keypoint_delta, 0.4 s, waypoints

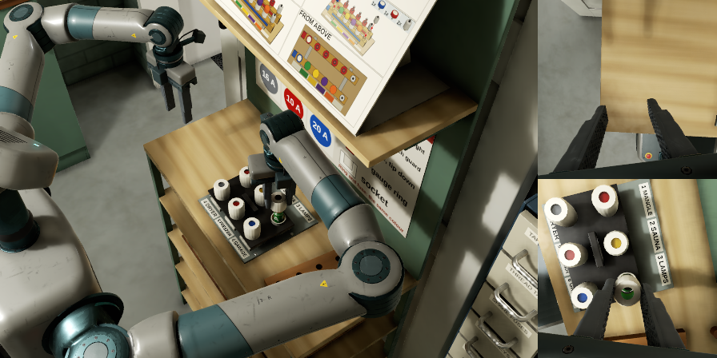R 13 1093 848, -3 99 14, 98 0 18, 36. L -237 1086 1129, 0 100 0, 71 0 -71, 56. Base. Camera 1202, -1 77 64, 100 1 0

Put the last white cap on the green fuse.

R500533499511501502491501498 L500500500 B500500500
